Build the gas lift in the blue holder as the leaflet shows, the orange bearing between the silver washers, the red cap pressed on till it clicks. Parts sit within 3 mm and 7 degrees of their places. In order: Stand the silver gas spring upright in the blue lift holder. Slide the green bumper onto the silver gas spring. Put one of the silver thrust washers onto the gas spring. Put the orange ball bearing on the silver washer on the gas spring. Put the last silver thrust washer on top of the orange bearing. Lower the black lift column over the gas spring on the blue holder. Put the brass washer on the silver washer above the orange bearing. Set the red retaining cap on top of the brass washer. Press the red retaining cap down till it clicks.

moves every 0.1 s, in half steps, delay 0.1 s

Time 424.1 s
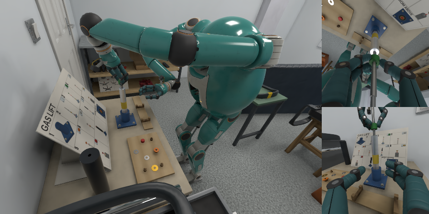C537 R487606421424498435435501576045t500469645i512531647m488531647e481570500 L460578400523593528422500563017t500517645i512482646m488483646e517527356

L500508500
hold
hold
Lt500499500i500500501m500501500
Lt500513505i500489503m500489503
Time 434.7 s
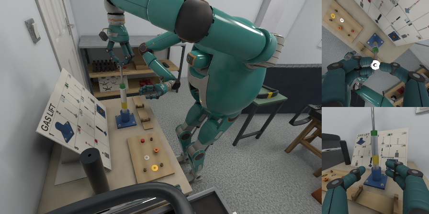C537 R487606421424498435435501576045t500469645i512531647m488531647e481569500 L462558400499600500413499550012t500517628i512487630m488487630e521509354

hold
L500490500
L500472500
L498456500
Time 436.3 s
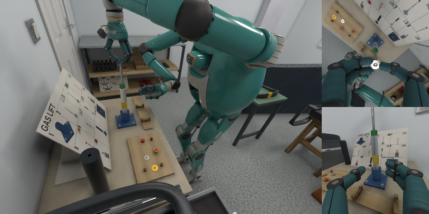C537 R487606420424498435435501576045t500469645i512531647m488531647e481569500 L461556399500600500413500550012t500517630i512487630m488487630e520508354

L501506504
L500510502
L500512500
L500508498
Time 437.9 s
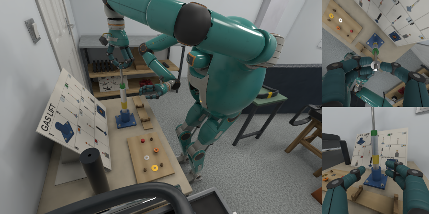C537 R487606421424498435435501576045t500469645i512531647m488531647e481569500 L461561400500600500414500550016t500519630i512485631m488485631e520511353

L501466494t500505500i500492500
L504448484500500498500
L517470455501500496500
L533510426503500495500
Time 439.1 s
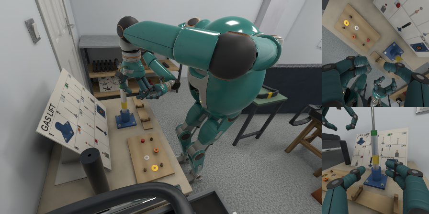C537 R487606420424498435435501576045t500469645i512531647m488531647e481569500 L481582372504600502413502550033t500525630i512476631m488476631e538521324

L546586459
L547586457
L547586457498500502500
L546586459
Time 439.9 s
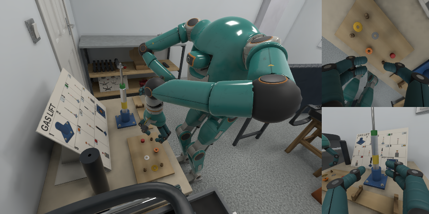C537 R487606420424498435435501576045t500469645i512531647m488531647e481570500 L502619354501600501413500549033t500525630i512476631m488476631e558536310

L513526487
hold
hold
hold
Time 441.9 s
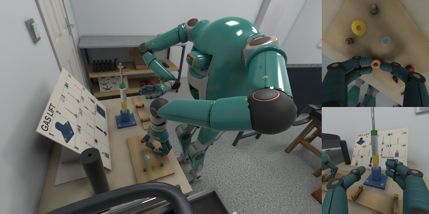C537 R487606421424498435435501576045t500469645i512531647m488531647e481570500 L505634351500600500413500550014t500518630i512486631m488487631e559542310

L500498500m500503498
L500492500
L500482500
L500474500
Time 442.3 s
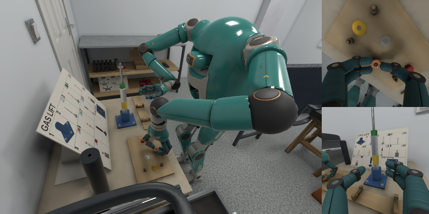C537 R487606420424498435435501576045t500469645i512531647m488531647e481570500 L505633351500600500413500550014t500518629i512487631m488487631e559542310

L500468502
L493452511500498500500
L483434519500496500500t500497499
L472426535500492498500
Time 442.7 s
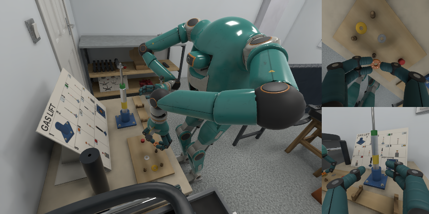C537 R487606420424498435435501576045t500469645i512531647m488531647e481570500 L504624352500600500413500549014t500518629i512487631m488487631e559538309

L463424547502488498500e458468521
L460422550500488498500t500496498i500503498m500504498
L458420550500488498500i500503499
L461420546500488498500
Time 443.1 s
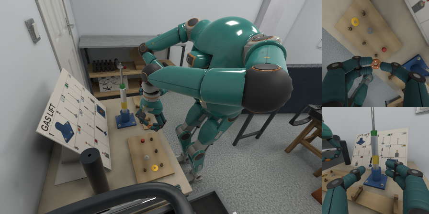C537 R486606421424498435435501576045t500469645i512531647m488531647e481570500 L496606362501600500409500541014t500518630i512487630m488487631e552531313

L461416544500488498500
L461416544500488498500
L462416543500488498500
L462416543500488500500
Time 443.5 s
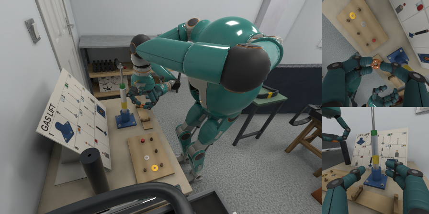C537 R487606421424498435435501576045t500469645i512531647m488531647e481570500 L487588372502600501405502532014t500518630i512487631m488487631e542524320

L460414542500488500500
L460416542500486500500
L459418544500486500500
L459420546500486500500
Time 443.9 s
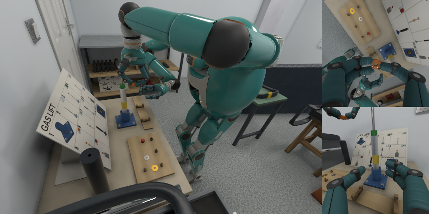C537 R487606420424498435435501576045t500469645i512531647m488531647e481570500 L478569382502600501403502522014t500518630i512487631m488487631e534516330

L456422549500484502500
L453430553498482502500
L450444556498480502500
L455466551500480502500
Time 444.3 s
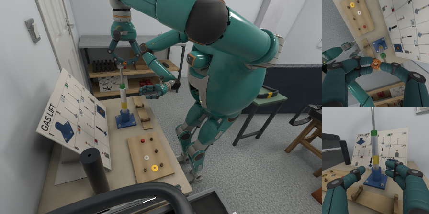C537 R487606420424498435435501576045t500469645i512531647m488531647e481570500 L468552393502600500400501510014t500518630i512487631m488487631e526507344

L466486540500484502500
L481496520
L494500507500498502500
hold
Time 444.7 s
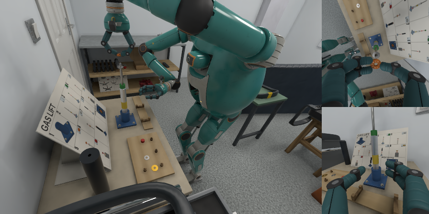C537 R487606421424498435435501576045t500469645i512531647m488531647e481570500 L462549401501600500400501500014t500518630i512487631m488487631e521505356

hold
L498514498
L499526496
L499530496
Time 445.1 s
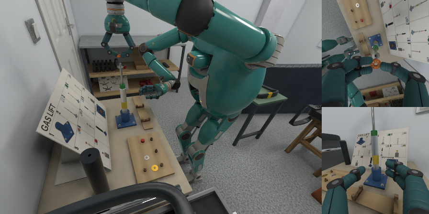C537 R487606421424498435435501576045t500469645i512531647m488531647e481570500 L462551400500600500400500500014t500518630i512487631m488487631e521505356

L499526496
L500518500
L499510504
L499508504
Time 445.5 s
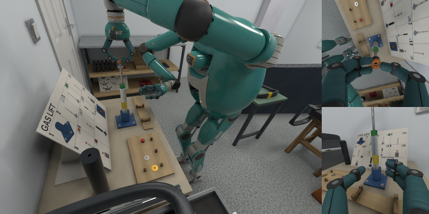C537 R487606420424498435435501576045t500469645i512531647m488531647e481570500 L462556400500600500400500500014t500518630i512487631m488487631e520508354

L499508504i500504498
L500510502
L500512500e503498497
L500508498
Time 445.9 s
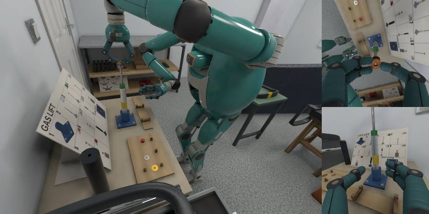C537 R487606421424498435435501576045t500469645i512531647m488531647e481570500 L462558401500600500400500500014t500518630i512487631m488487631e520509355

hold
hold
hold
L500508500
L500514500t500497499i500503499m500503499
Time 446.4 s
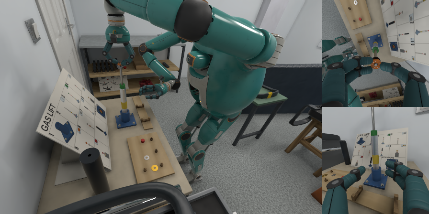C537 R487606421424498435435501576045t500469645i512531647m488531647e481570500 L462559400500600500400500500014t500518630i512487631m488487631e520508354

L500512500t500499500i500501500m500501500
Lt500501500i500499500m500499500
Lt500502500i500497500m500497500
L500498500t500504500i500496500m500496500
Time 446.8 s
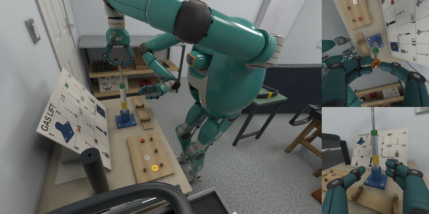C537 R487606421424498435435501576045t500469645i512531647m488531647e481570500 L462561400500600500400500500015t500518630i512487631m488487631e520509354

Lt500506500i500492500m500492500
L500492498t500506500i500491500m500491500
L502470492t500503500
L505454479500502500500
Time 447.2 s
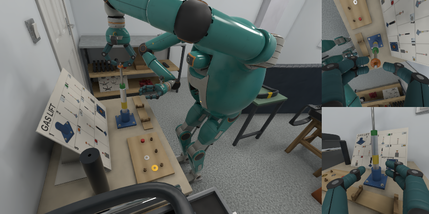C537 R487606421424498435435501576045t500469645i512531647m488531647e481570500 L462559400500600500400500500029t500525630i512478631m488478631e520509354

L517482451502508498500
L529522427503510497500
L536556422500508498500
L540570433500506500500
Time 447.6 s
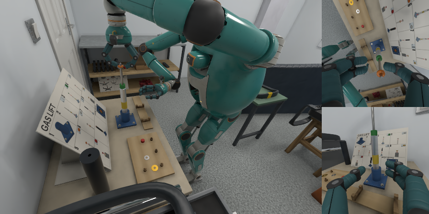C537 R487606421424498435435501576045t500469645i512531647m488531647e481570500 L466559388501600501400501505032t500525630i512476631m488476631e525508345

L540578443500506498500
L537582447
L536586449500502500500
L538586449
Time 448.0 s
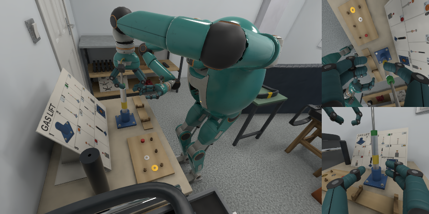C537 R487606421424498435435501576045t500469645i512531647m488531647e481570500 L475576375502600501400502509032t500525630i512476631m488476631e533517331

L536584451
L536584451500502500500
L536586449
L534586448
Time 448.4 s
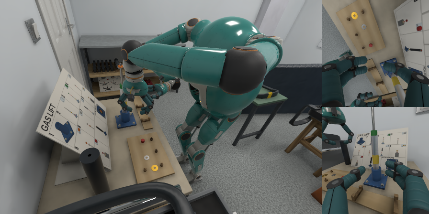C537 R487606421424498435435501576045t500469645i512531647m488531647e481570500 L483596364502600501401501510032t500525630i512476631m488476631e541525321

L533584446500498502500e539528472
L531584445e538526476
L531582445
L529576445
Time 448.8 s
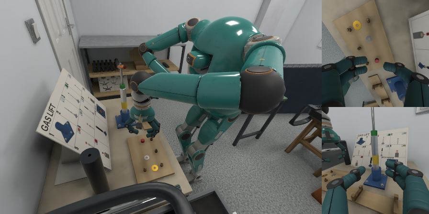C537 R486606421424498435435501576045t500469645i512531647m488531647e481569500 L491615352501600501400501510032t500525630i512476631m488476631e550532314

L525562454498498502500
L516544467
L508524483
L503508495
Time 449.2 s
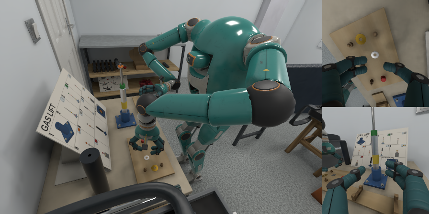C537 R487606420424498435435501576045t500469645i512531647m488531647e481570500 L495627343500600500400500509032t500525630i512476631m488476631e556538311

hold
hold
L500522500
L500544500
L500550500
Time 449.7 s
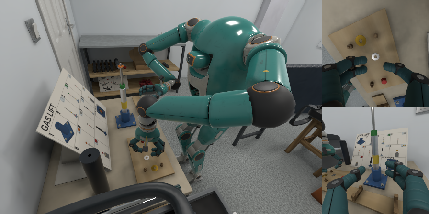C537 R487606421424498435435501576045t500469645i512531647m488531647e481569500 L495629342500600500400500509032t500525630i512476631m488476631e556540311

L500540500t500494500i500505500m500505500
L500522500t500493500
Li500505500m500506500
Li500505500m500505500
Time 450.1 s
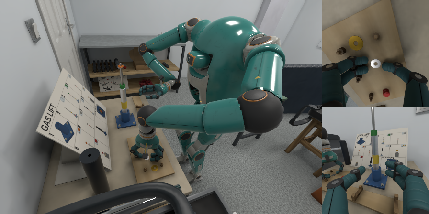C537 R487606421424498435435501576045t500469645i512531647m488531647e481569500 L496637342500600500400500509025t500521630i512479631m488479631e555544312

L500504500500502500500i500505500m500505500
Lt500498500i500505500m500505500
Lt500498500i500505500m500505500
Lt500497500i500505500m500505500
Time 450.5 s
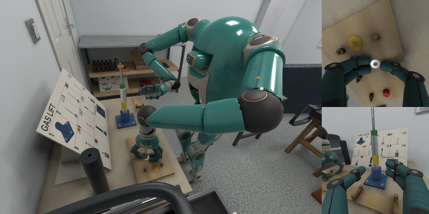C537 R487606421424498435435501576045t500469645i512531647m488531647e481570500 L495637342500600500400500510016t500518629i512484630m488485630e555544312

Lt500501500i500500501m500500501
Lt500499499i500501499m500501499
Lt500497497i500502498m500502498
Lt500497498
Lt500496498i500503499m500503499
Lt500496499
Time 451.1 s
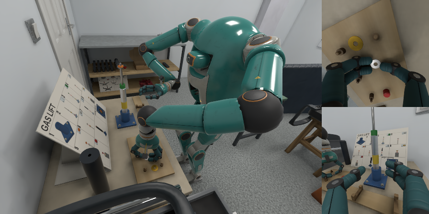C537 R487606421424498435435501576045t500469645i512531647m488531647e481570500 L495637342500600500400500510014t500518629i512486630m488486630e555544312

L500494500
L502484500
L500472500
L500462502
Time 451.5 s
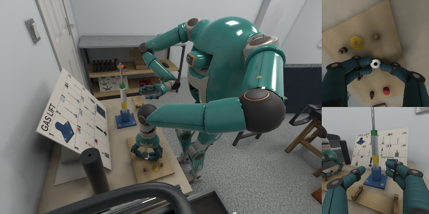C537 R486606420424498435435501576045t500469645i512531647m488531647e481570500 L496635342500600500400500510014t500517629i512486630m488486630e555543312

L493446513
L484428525e487462503
L476420542e475460511
L470416553500502500500e467464517
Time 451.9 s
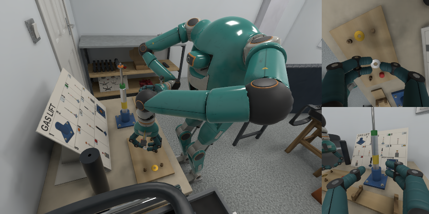C537 R487606420424498435435501576045t500469645i512531647m488531647e481570500 L493621346500600500400500510014t500517630i512486630m488486630e555537312

L467414556
L468412550
L469410546
L468408542
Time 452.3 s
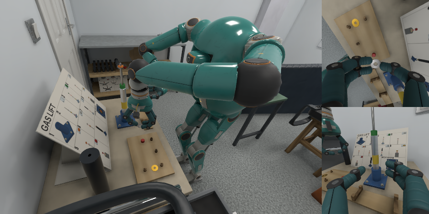C537 R487606421424498435435501576045t500469645i512531647m488531647e481569500 L486602358500600500401500510014t500517630i512486630m488486630e548529316

L468406540
L469406538
L470406540498500500500
L470406540
